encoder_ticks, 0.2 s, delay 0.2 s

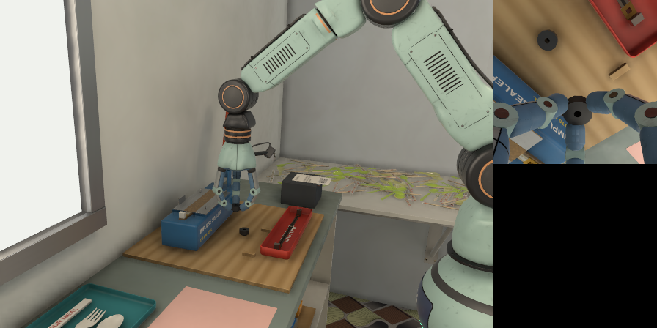R joints -1 22 100 -1 49 -109, 484 10 115, 1 -1 -100, -35 94 -1, 20, tips 0 -15 146, 17 10 146, -16 10 146. Torso joints 264. Base. Camera 171 836 456, 32 -91 -27, -94 -34 3
2033,2300,3181,2040,2610,812,20,0,-15,146,17,10,146,-16,10,146,264,0,0,2048

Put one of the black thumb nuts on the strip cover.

2040,2348,3033,2041,2712,422,5,0,-4,140,2,1,138,-1,0,138,264,0,0,2048
